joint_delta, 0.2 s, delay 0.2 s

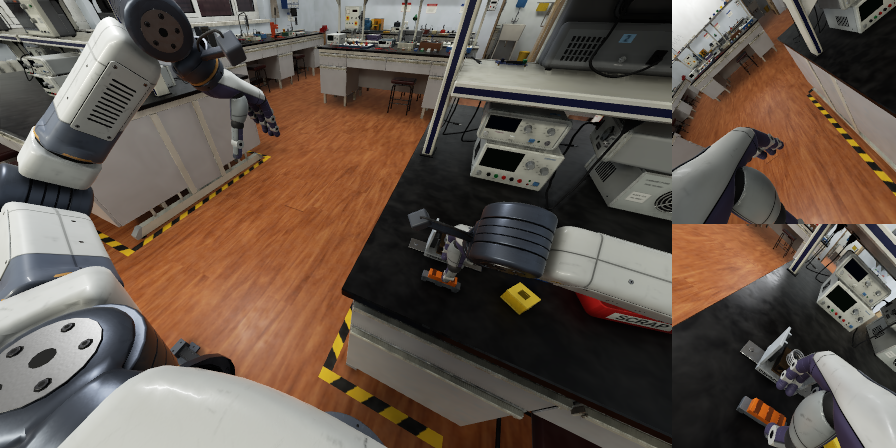R joints 88 32 -84 126 -126 97 -90, 472 -54 60, 0 0 -100, 100 0 0, 41, tips 15 19 124, 23 75 126, 6 75 125, -10 40 62, -22 40 55. L joints 81 77 -40 113 83 -98 31, 467 392 242, 0 0 -100, -100 0 0, 96, tips 15 12 123, 21 -106 124, 4 -106 125, -13 -107 122, -28 -104 102. Torso joints 534. Base. Camera 123 36 449, 64 32 -70, 44 -90 0

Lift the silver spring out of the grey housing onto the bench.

R545484534371551468392501t500498500i500501500m500500500r500500502l500500503
